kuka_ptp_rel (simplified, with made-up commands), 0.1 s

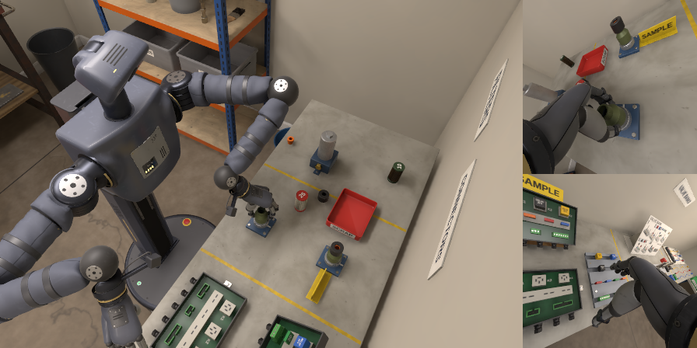R joints 67 89 -48 135 -114 99 -100, 402 -401 238, 1 0 -100, 77 -64 0, 96, tips 15 -12 123, 21 106 124, 4 106 125, -13 107 122, -28 104 102. L joints 100 22 -119 125 56 -91 138, 438 97 66, 0 0 -100, -87 -49 0, 37, tips 15 -20 124, 24 -73 125, 6 -73 125, -10 -40 62, -21 -40 56. Torso joints 731. Base. Camera 738 -434 1141, -29 51 -81, 87 50 0

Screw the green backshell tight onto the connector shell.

R: PTP_REL {A1 0.02, A2 0.07, A3 0.02, A4 0.03, A5 0.05, A6 -0.02, A7 -0.01}
L: PTP_REL {A1 2.03, A2 3.67, A3 -2.92, A4 1.83, A5 -5.21, A6 8.72, A7 -9.76}
L: GRIP(22.4)
L: SET_ring({ring_x 0.0, ring_y 0.0, ring_z -1.7})
